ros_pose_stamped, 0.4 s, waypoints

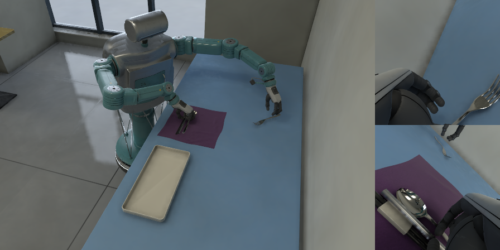R 487 29 8, 0 1 -100, 80 60 1, 3, tips 19 33 107, 19 56 106, 6 45 62. L 732 416 58, 0 0 -100, -100 9 0, 30, tips 15 -24 124, 21 -70 125, 4 -69 125. Base. Camera 1503 -693 1060, -61 44 -66, 58 81 0
right_pose: {position: {x: 0.4868, y: 0.0288, z: 0.0080}, orientation: {x: -0.450, y: -0.893, z: -0.004, w: 0.001}}
right_gripper: {position: 0.0028}
right_thumb: {thumb_x: 0.0186, thumb_y: 0.0326, thumb_z: 0.1065}
right_index: {index_x: 0.0188, index_y: 0.0561, index_z: 0.1063}
right_middle: {middle_x: 0.0065, middle_y: 0.0446, middle_z: 0.0624}
left_pose: {position: {x: 0.7322, y: 0.4157, z: 0.0584}, orientation: {x: 0.674, y: -0.739, z: 0.001, w: 0.002}}
left_gripper: {position: 0.0299}
left_thumb: {thumb_x: 0.0150, thumb_y: -0.0244, thumb_z: 0.1243}
left_index: {index_x: 0.0212, index_y: -0.0696, index_z: 0.1251}
left_middle: {middle_x: 0.0042, middle_y: -0.0688, middle_z: 0.1251}
base: {forward: 0.0000, left: 0.0000, turn_left: 0.000}

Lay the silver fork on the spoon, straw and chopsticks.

right_pose: {position: {x: 0.4851, y: 0.0271, z: 0.0082}, orientation: {x: -0.449, y: -0.894, z: -0.001, w: 0.001}}
right_gripper: {position: 0.0081}
right_thumb: {thumb_x: 0.0186, thumb_y: 0.0309, thumb_z: 0.1061}
right_index: {index_x: 0.0175, index_y: 0.0628, index_z: 0.1075}
left_pose: {position: {x: 0.7329, y: 0.4162, z: 0.0577}, orientation: {x: 0.674, y: -0.739, z: 0.000, w: 0.000}}
left_gripper: {position: 0.0300}
left_thumb: {thumb_x: 0.0152, thumb_y: -0.0240, thumb_z: 0.1243}
left_index: {index_x: 0.0212, index_y: -0.0697, index_z: 0.1251}
base: {forward: -0.0001, left: 0.0001, turn_left: 0.000}
